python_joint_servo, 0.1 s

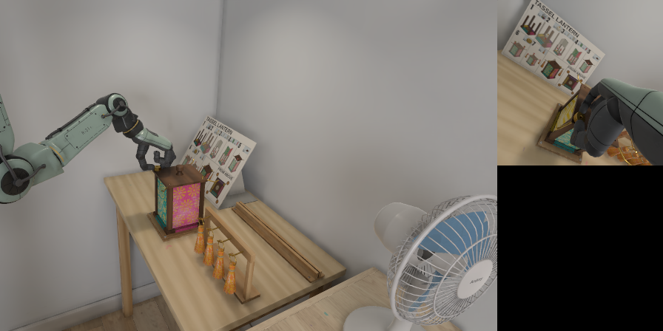R joints -48 0 112 -25 -80 39, 457 307 193, 5 1 -100, 99 12 5, 7, tips 22 37 128, 24 74 130, 8 54 75, -14 52 68. Torso joints 819. Base. Camera 340 -715 660, 37 84 -39, 93 -36 10
arm.servo_j([-0.835, -0.005, 1.950, -0.441, -1.400, 0.672])
arm.gripper.move(0.007)
arm.move_thumb(0.022, 0.037, 0.128)
arm.move_index(0.024, 0.074, 0.130)
arm.move_middle(0.008, 0.054, 0.075)
arm.move_ring(-0.014, 0.052, 0.068)
torso.move(0.819)
base.move(0.000, 0.000, 0.000)

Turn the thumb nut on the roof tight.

arm.servo_j([-0.910, 0.060, 1.874, -0.597, -1.562, 0.974])
arm.gripper.move(0.000)
arm.move_thumb(0.023, 0.043, 0.126)
arm.move_index(0.025, 0.069, 0.128)
arm.move_middle(0.008, 0.054, 0.076)
arm.move_ring(-0.014, 0.051, 0.068)
